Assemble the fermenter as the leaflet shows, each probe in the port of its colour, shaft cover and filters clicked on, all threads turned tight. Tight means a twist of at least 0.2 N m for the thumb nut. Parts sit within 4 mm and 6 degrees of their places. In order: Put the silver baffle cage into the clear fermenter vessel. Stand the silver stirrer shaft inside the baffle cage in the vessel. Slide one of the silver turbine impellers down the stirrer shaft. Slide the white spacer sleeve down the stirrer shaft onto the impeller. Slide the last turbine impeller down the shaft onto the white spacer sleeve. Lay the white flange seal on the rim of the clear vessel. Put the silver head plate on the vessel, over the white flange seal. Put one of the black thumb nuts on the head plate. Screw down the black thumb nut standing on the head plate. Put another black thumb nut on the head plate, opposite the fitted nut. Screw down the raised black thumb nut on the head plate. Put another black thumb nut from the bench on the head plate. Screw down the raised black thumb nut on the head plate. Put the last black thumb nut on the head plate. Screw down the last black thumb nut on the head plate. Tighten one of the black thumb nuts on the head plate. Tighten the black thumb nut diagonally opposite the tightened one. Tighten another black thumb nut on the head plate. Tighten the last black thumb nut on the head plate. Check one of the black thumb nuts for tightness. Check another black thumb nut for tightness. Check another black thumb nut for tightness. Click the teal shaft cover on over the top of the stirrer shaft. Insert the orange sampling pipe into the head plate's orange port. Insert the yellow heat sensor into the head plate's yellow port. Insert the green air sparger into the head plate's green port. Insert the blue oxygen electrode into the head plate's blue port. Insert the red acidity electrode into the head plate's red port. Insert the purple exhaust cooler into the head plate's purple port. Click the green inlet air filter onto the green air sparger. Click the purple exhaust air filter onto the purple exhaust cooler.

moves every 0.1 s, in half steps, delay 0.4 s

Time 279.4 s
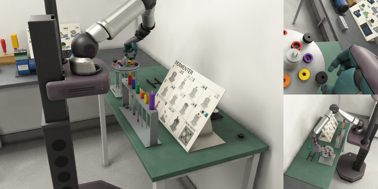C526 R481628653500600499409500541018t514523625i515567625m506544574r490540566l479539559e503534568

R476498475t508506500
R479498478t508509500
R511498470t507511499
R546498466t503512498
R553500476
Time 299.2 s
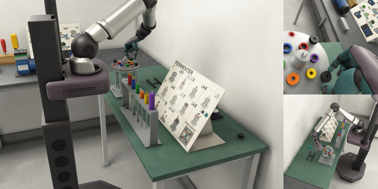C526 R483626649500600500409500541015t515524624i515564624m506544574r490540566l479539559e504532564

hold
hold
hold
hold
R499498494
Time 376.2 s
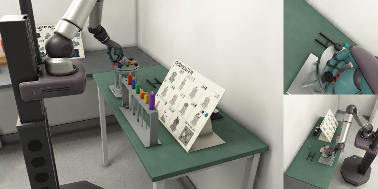C526 R459629640500600500593500536017t513529624i525560625m505561625r489543555l478542551e452513570

R497498497i498505500r500498507l501498506
Rt501500500r500499504l501499503
Rl500500503
Rr500500502l500500502
hold
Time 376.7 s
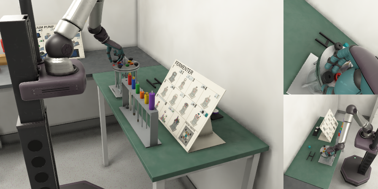C526 R459629640500600500594500535033t514522624i525570625m505570625r490541559l478541554e452513570

Rr500500502
Rr500500502l501500501
hold
R500498497500496500500l501500501
R500498497500476500500
R500498497501452498500
R500496497501434498500
R498496496500424500500
R497496497500420500500
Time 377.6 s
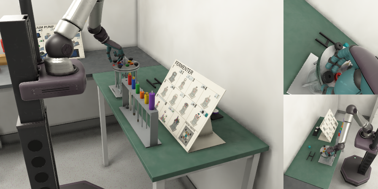C526 R459629640500600500593500536033t514523624i524571625m506570625r490540565l479539559e452513570

R498496496500420500500
R498496496502420501500
R498496496502422501500t501504500i500496500m500496500
R498498496502442501500
Ri500496500m500496500
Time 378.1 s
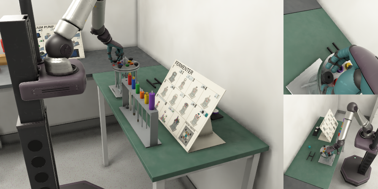C526 R459629640500600500572500569033t514523624i524571625m506570625r490540566l479539559e454510563

Rt500503500i500496500m500496500
Ri500496500m500496500
Rt500500501i500496500m500496500
Rt500498500i500496500m500501500
Rt500501500i499500500m501500500
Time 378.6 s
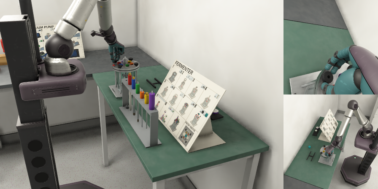C526 R459629640500600500535500594026t515526624i524567625m506566625r490540566l479539559e457509557

Rt501515496i498494498m500493497r500500499l500500499
Rt502527491i498489496m499487495r500500497l500500497
Rt502523492m499489495
Rt502525491i498487496m499488495r500500497
Rr500500497l501501498
Ri498488496m500488495l501501498
R500500497t503528489i498486495m500486494r500501497l501501498
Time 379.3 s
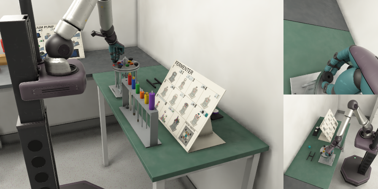C526 R459629640500600500533500594019t515529624i523562625m506563625r490540564l479539558e457509557

Rt503532487i497485494m500485493r500501497l500500498
Rt503535484i497483493m500483492l500500498
Rt502531487i497485494m500485493r500501497l500500498
Rt503535484i497483493m500483492l500501498
Ri497484493
Rr500501499
hold
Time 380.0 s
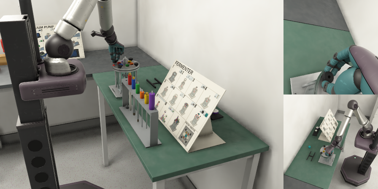C526 R459629640500600500533500594017t516530624i524561625m506562625r490541558l479540553e457509557

Rt502531487i497486495m497485493r500501499
R500500497500504500500t502535484i496484493m497483491
R500500497500524500500
R500500497500550500500
R501500498500570500500
R500500497500576500500
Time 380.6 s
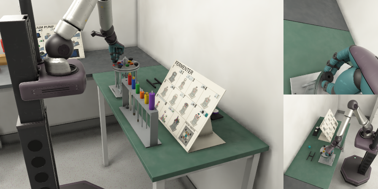C526 R459629640500600500533500594017t516530624i524561625m506562625r490543556l478541551e457509557

R501498496500558497500
R501498496500536497500
Rt511534485i498485494
hold
hold
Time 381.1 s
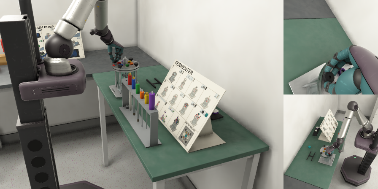C526 R458629640499600500563500578016t510530623i523560624m505562624r490543556l478541551e455509561

hold
R504498495500524500500t513534485m500482491
R504498495500548500500
R503500497500568500500
R501500496500572500500
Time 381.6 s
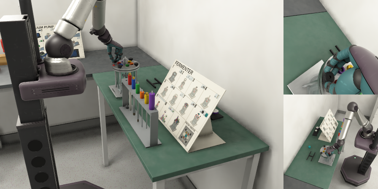C526 R458629640500600500571500571016t509531623i524560624m505563624r490543556l478541551e454510563

R501500496500556500500
Rt513534484i497485494
hold
Rt515534484i497485494
hold
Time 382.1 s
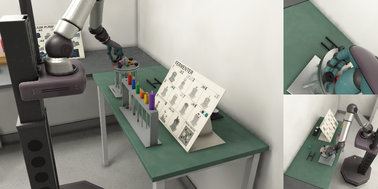C526 R459629641500600500589500545015t509531623i524560624m504562624r490543556l478541551e452511568

hold
R500498497500500500500t516534484i496484493
hold
hold
hold
R500498497500500500500t516535483
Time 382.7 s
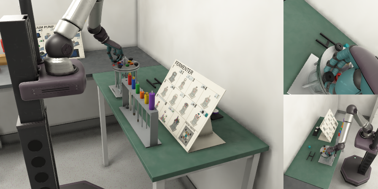C526 R459629640500600500593500536015t509531623i525559624m504562624r490543556l478541551e451512570

hold
hold
hold
Rt512526490i497488495m501487494
Rt504508498i499497499m500496499
Rt500499500i500501500m500501500
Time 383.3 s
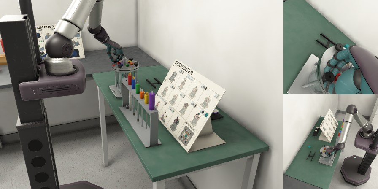C526 R459629641500600500593500538016t511530623i524560624m504562624r490543556l478541551e451512570

Rt500497500i500503500m499503500
Rt501495500i500505500m500505500r500500501
Rt503494500i500509500m501508500r500499502l500499504
Rt504495501i500508501m501504501r500498506l500499503
Rt503498501i500504501m501502501r500499504l501498506
Rt502500501l501499504
Rt501501500m501500500r500498503l500500503
Rr500498504l500500502
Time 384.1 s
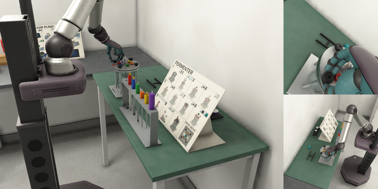C526 R459629640500600500593500537028t511524623i524566624m505568625r490542557l478541552e451512570

hold
Rr500500502
Rr500501501l500500501
Rr500501501
R497496497
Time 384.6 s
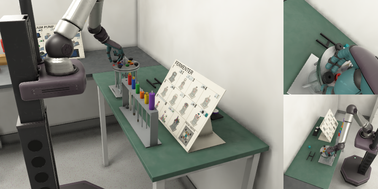C526 R459629641500600500593500537032t515523624i524570625m506570625r490539563l478540558e451512570

R500484497500504500500
R501472496
R502466494
R501470496
R500478497
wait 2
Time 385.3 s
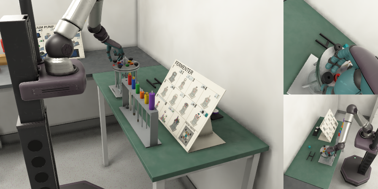C526 R459628641500600500593500536032t515523624i524570625m506570625r490540566l478539560e451512569

hold
hold
R501478496
R506456492500498500500
R530436483500490500500
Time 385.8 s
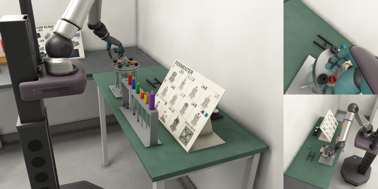C526 R459624640500600500594500535032t515523624i524570625m506570625r490540566l478539560e450510567

R555430470500478500500
R587446457500468500500
R607466446500460500500
R619486440501458498500
R622500440501456498500
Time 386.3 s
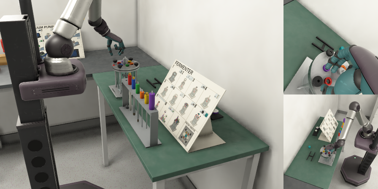C526 R461618639500600500593500538032t515523624i524570625m506570625r490540566l478539560e449507563

R606526447501462498500
R584548458501470498500
R551558472500482500500
R526554485500490500500
R509536492
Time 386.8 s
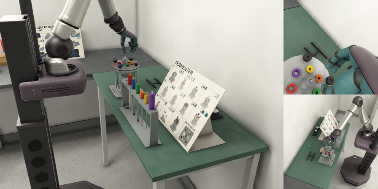C526 R482613630500600500580500560032t515523624i524570625m506570625r490540566l478539560e451502546

hold
hold
hold
hold
hold
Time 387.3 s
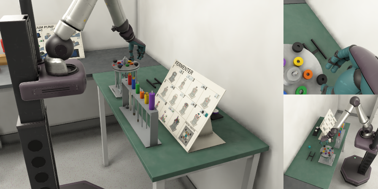C526 R491622626500600500573500569032t515523624i524570625m506570625r490540566l478539560e459506545

R497512497
R497524497
R497534497
R500532497
R500522497
hold
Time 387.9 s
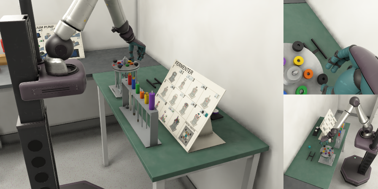C526 R491624626500600500573500569032t515523624i524570625m506570625r490540566l478539560e460507545

hold
R497500497t500504500i500495500m500495500
hold
Rt500504500i500495500m500495500
Rt500504500i500495500m500495500
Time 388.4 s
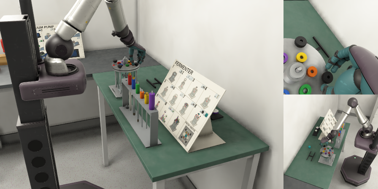C526 R491629626500600500573500569032t515523624i524570625m506570625r490540566l478539560e463510548

Rt500504500i500495500m500495500
Rt500499500i500495500m500499500
Rt501507498i499496499m500496498
Rt502523493i498490496m500489495r500501498l501500498
Rt503528490i498488495m499486494r500500497
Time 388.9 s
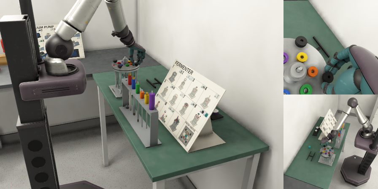C526 R491629626500600500573500569022t515527624i524564626m506564626r490540566l478539560e463510548

Ri498488495m499487494l501500497
R500498497t503527490i498487496m499486494r500500497
Rr500500497l501500498
Rr500500497l500500498
R500500497
Rt502527490i497488495r500500497l500500498
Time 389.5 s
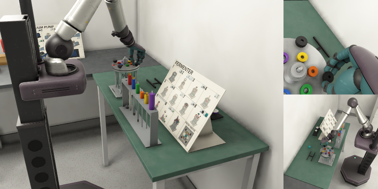C526 R491629626500600500573500569017t515530624i524561625m506563625r490540563l479539557e463510548

hold
Rl500501498
Rt503531488i497486495m500484493r499501498l500501498
R500500497t503534485i497484494m499483492
Rt504537483i497482493m499481491l500501499
Rr500502499l500501499
hold
Ri496484493
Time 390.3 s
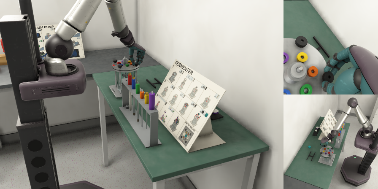C526 R491629626500600500573500569017t516530624i524561625m506562625r490541557l479541552e463510548

R500500497500504500500
R500500497500524500500
R500500497500548500500
R500500497500570500500
R500500497501580498500
R500500497501584498500
R498500496500580500500
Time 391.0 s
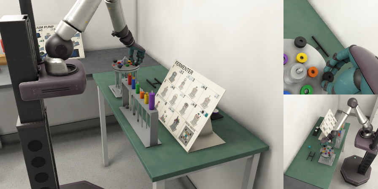C526 R491629626500600500576500565016t516530624i525560625m506562625r490542556l478542551e463510548

R498500496500560500500
hold
hold
hold
Rt503537483
